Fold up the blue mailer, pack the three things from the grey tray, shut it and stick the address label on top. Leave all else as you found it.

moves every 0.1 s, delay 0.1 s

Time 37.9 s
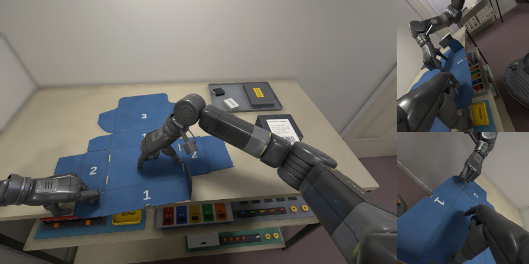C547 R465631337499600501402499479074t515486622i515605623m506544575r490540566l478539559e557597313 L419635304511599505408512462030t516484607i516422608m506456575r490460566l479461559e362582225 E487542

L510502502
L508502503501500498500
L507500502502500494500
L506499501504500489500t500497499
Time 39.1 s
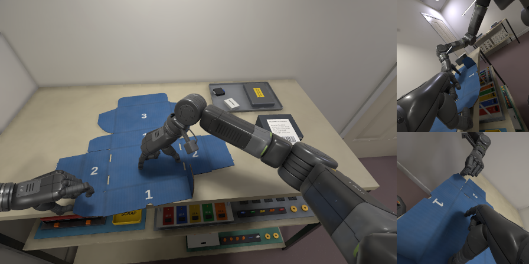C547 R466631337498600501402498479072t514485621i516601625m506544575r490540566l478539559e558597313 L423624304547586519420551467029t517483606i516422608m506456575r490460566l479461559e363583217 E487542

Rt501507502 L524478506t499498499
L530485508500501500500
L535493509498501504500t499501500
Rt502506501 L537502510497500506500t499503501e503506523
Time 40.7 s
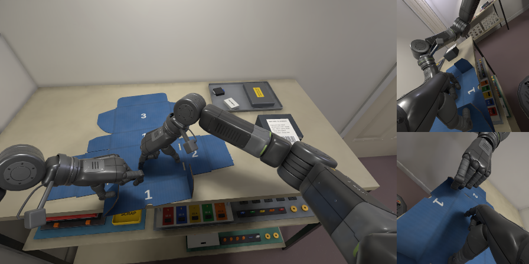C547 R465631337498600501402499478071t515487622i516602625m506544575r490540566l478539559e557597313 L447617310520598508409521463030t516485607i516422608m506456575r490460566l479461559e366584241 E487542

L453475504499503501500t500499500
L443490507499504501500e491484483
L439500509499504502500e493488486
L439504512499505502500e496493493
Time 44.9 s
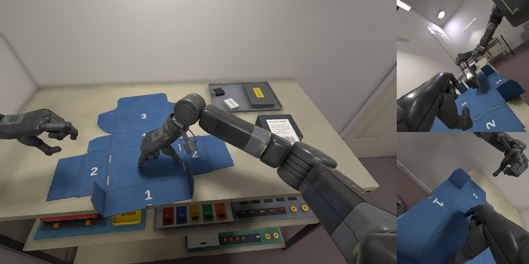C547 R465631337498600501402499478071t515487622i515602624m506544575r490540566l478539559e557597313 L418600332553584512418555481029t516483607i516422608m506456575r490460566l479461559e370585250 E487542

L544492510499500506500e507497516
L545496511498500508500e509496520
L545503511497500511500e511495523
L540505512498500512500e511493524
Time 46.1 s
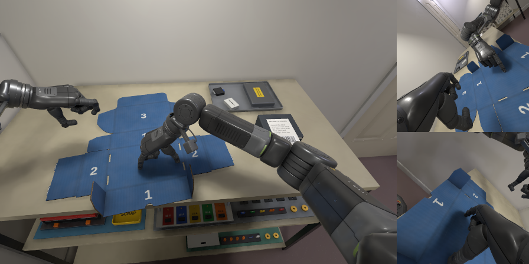C547 R465631337498600501402499478071t515487622i515602624m506544575r490540566l478539559e557597312 L411607357519596522412526461030t516484607i516422608m506456575r490460566l479461559e376578265 E487542

L485564508487499504500
L493563503488501501500
L497541500
L500515500498501501500
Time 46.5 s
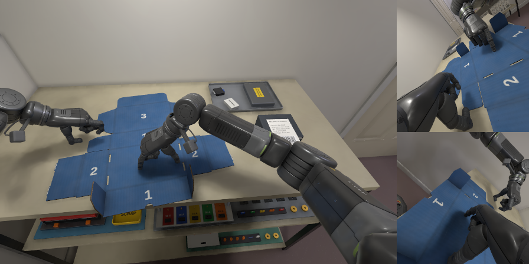C547 R465631337498600500402499478071t516487622i516602625m506544575r490540566l478539559e557597312 L407630358516598507411518458030t516484607i516422608m506456575r490460566l479461559e385583272 E487542

L500501500500500501500
Ri499489503
hold
hold
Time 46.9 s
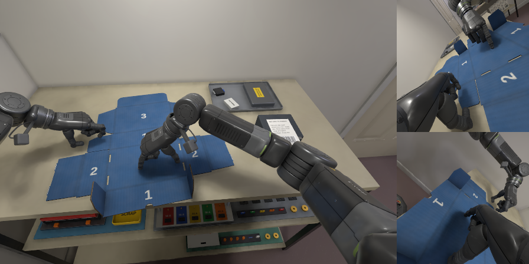C547 R465631337499600501402499478071t515487622i515602625m506544575r490540566l478539559e557597312 L407631358515599507411517458030t516484607i516422608m506456575r490460566l479461559e385583272 E487542

Ri500490502
Ri500491502
hold
Ri500492502
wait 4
Ri500492501 L500475500
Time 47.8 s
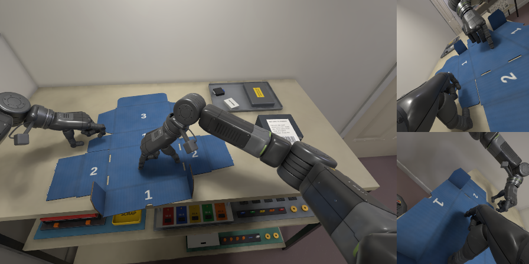C547 R465631337499600501402499478071t515487622i515602625m506544575r490540566l478539559e557597312 L407631358515599507411517458030t516484607i516422608m506456575r490460566l479461559e385583272 E487542

Ri500493501 L500450500e489478498
L500435499e487471499
Ri500492502 L499440494500501500500
Ri500490502 L492453479499504500500
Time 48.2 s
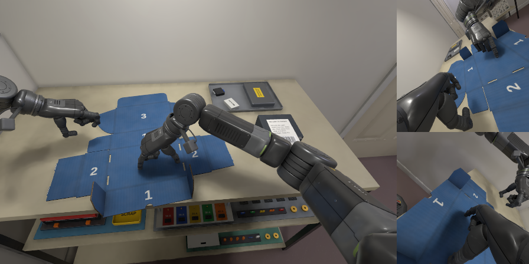C547 R465631337499600501402499478071t515487622i515603624m506544575r490540566l478539559e557597313 L407612358515599508411517458030t516484607i516422608m506456575r490460566l479461559e380574271 E487542

Ri500489503 L484468463499507500500
L478484450499509500500
L477495444500510499500
L477509445500511499500e476504456
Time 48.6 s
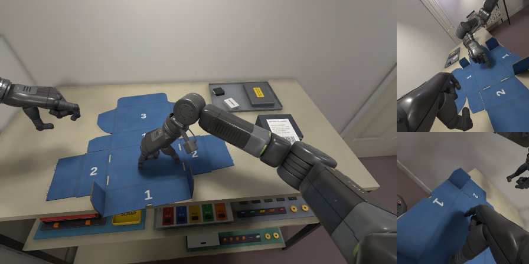C547 R465631337499600501402499478071t515487622i515602625m506544575r490540566l478539559e557597312 L400600342515599506407516467030t516484607i516422608m506456575r490460566l479461559e370573258 E487542

L480521451499510500500e482506460
L487540469499506500500e490511472
L495554487e499517486
L499562498e505521496
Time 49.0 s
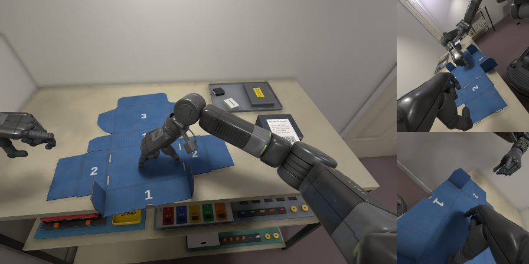C547 R465631337498600501402499478071t515487622i515602625m506544575r490540566l478539559e557597313 L393611326516599504404517477030t516484607i516422608m506456575r490460566l479461559e366577246 E487542

Ri501489502 L500559500500501500500e507521501
L501539500
hold
hold
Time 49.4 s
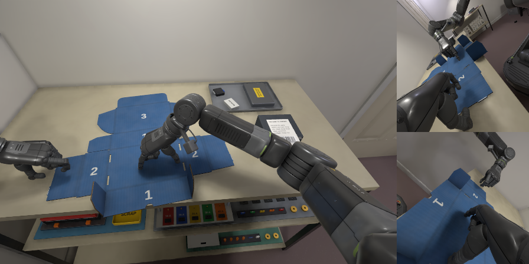C547 R465631337498600501402498478071t515487622i515602625m506544575r490540566l478539559e557597313 L393631325517599504404517478030t516484607i516422608m506456575r490460566l479461559e368582246 E487542

L501499501
hold
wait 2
L501506501499500502500
L502511502498499503500
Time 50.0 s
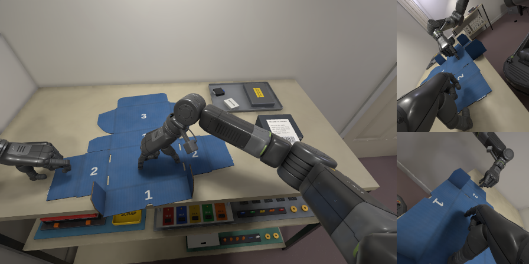C547 R465631337498600501402498478071t515487622i515602624m506544575r490540566l478539559e557597313 L393631326516599504404517478030t516484607i516422608m506456575r490460566l479461559e368583247 E487542

L504512502498499504500
L505508502
L506504502500500502500
L508503502
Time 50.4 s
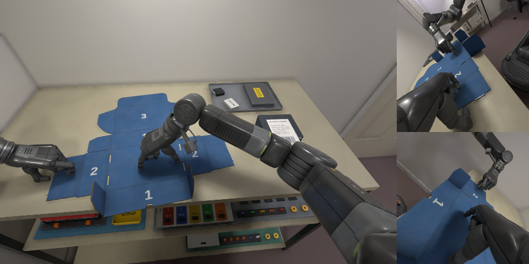C547 R465631337498600501402499478071t515487622i515602624m506544575r490540566l478539559e557597313 L394635326512599503404512477030t516484607i516422608m506456575r490460566l479461559e368584247 E487542

L510503502
L510503502500501499500
L507501502501500495500
L506500501502500490500
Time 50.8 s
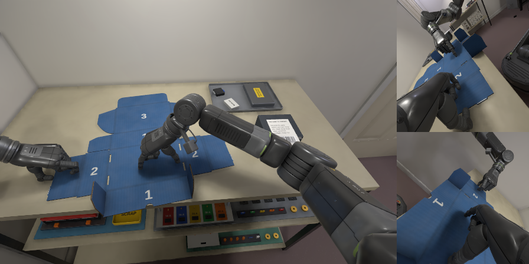C547 R465631337498600501402498478071t515487622i515602624m506544575r490540566l478539559e557597313 L396635327511599503403511477031t516485607i516422608m506456575r490460566l479461559e368584248 E487542

L504497501503501486500
L503494500503501484500
L502489501503500484500t500497499
L503484501503500484500t499496499
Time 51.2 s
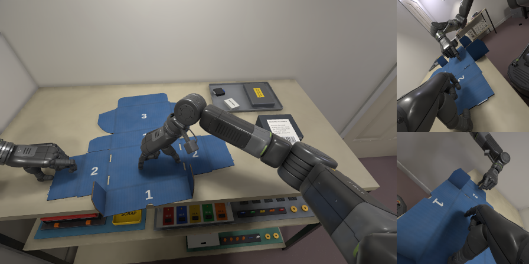C547 R465631337498600501402498478071t515486622i515602625m506544575r490540566l478539559e558597313 L396633327526596506406527477032t516486608i516422608m506456575r490460566l479461559e369586247 E487542

L505477501504501484500
L507472501504501485500t499495498e499499500
L512466503503501488500
L515460504502500490500
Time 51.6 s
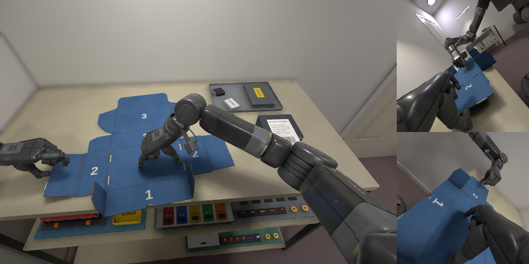C547 R465631337498600501402498478071t515487622i515602625m506544575r490540566l478539559e558597313 L398623327547588511415548479030t516484607i516422608m506456575r490460566l479461559e369586246 E487542

L523457506501500493500
L529458508501500496500
L536462509
L540470510e501494508
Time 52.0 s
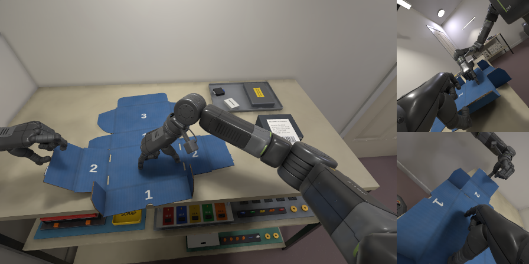C547 R465631337498600501402498478071t515487622i515602625m506544575r490540566l478539559e558597313 L405608329553584513419555480028t516482606i516422608m506456575r490460566l479461559e369585246 E487542

L543478511500500501500t500501500e502494510
Ri501489503 L544485511499500503500
L545492511498500506500t500502501
L546497511498500508500
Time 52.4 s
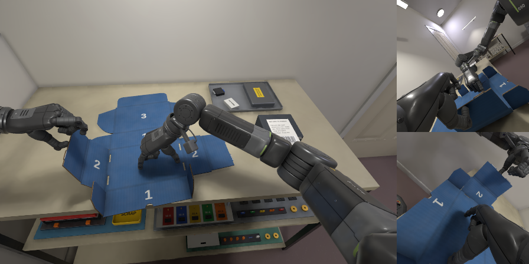C547 R465631337498600501402499478071t515487622i515602625m506544575r490540566l478539559e557597313 L424598333551585512417552480028t515482606i516422608m506456575r490460566l479461559e370582253 E487542

L546502512498500511500
L540505512498500512500t501501500
L505500515500498508500e505490514
L467492520503495502500e498489503
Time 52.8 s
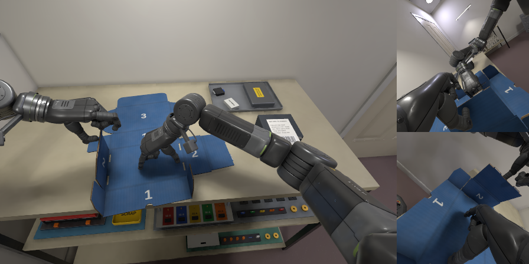C547 R465631337498600501402499478071t515487622i515602625m506544575r490540566l478539559e557597313 L438599337539591509411540479030t516484607i516422608m506456575r490460566l479461559e374581260 E487542

L447489531507490502500e496489500
L450495538509487506500t499500500e500491505
L457512539506486511500e503494507
Ri501490502 L461531532502487513500e504497508
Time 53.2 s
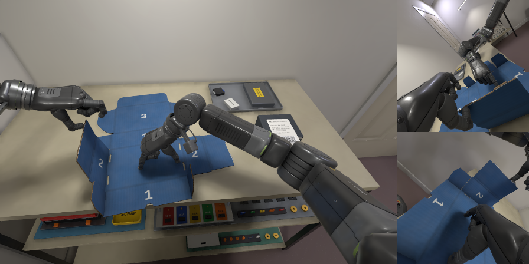C547 R465631337498600501402499478071t515487622i515602625m506544575r490540566l478539559e557597313 L420597351530593522412536470030t516484607i516422608m506456575r490460566l479461559e374576262 E487542

L468548522495491511500
L475558514489496508500
L486565507487500504500
L493562503489501501500
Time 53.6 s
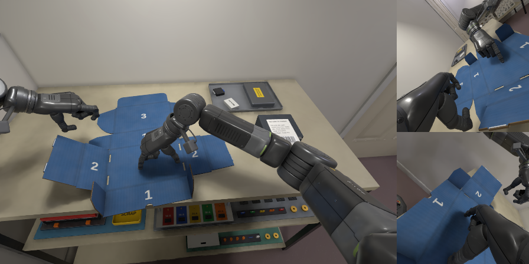C547 R465631337498600501402499478071t516487622i516602625m506544575r490540566l478539559e557597312 L408617358516598515412521458030t516484607i516422608m506456575r490460566l479461559e380579269 E487542

L498541500493501501500
hold
Ri500489502
L500499500
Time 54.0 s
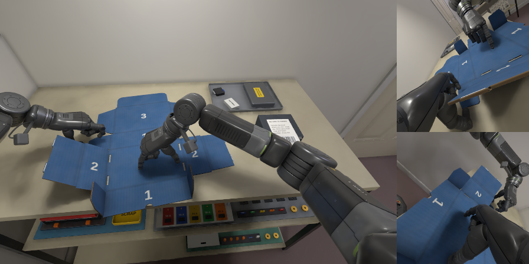C547 R465631337498600501402499478071t516487622i516602625m506544575r490540566l478539559e557597312 L407631358515599507411517458030t516484607i516422608m506456575r490460566l479461559e384582272 E487542

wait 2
L501499500
hold
L501501500
L501506500499500501500
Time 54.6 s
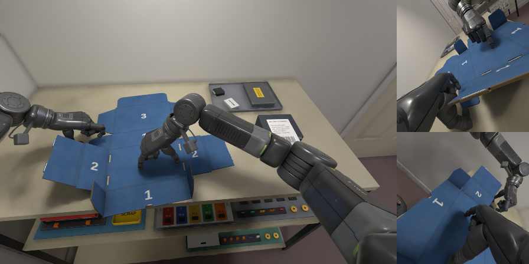C547 R465631337498600501402499478071t516487622i515602624m506544575r490540566l478539559e557597312 L406631358515599507411517458030t516484607i516422608m506456575r490460566l479461559e384582272 E487542

L502511500498500502500
L503511500498500503500
L504507501499500503500
L506503502
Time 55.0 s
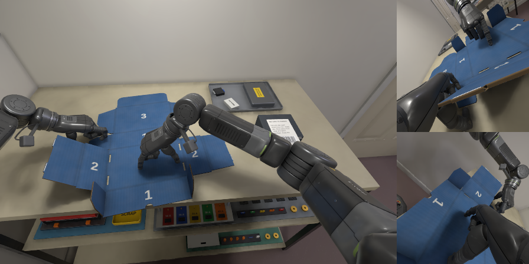C547 R465631337498600501402499478071t516487622i515602624m506544575r490540566l478539559e557597312 L407634358512599505410513457030t516484607i516422608m506456575r490460566l479461559e386583273 E487542

L508502502
L509502502
L509502502500500499500
L507500501502500495500t501499500
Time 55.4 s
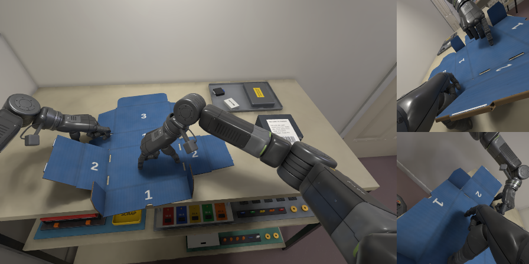C547 R465631337498600501402499478071t516487622i515602624m506544575r490540566l478539559e557597313 L409634359511599505410512457031t515486607i516422608m506456575r490460566l479461559e386583274 E487542

L506499501504500490500e498505495
L504496500506500487500t501497499
L503494500507500486500
L503491500507500485500t502496499
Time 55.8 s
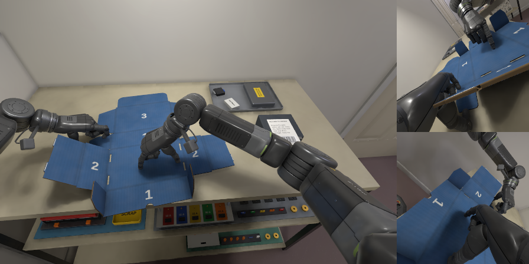C547 R465631337498600501402498478071t516486622i515602625m506544575r490540566l478539559e558597312 L410633359523597511413525458032t515486608i516422608m506456575r490460566l479461559e385584272 E487542

L503488500507500485500t502496498
L505484501507501486500t502495498
L507481501506501486500
L512477502505500488500
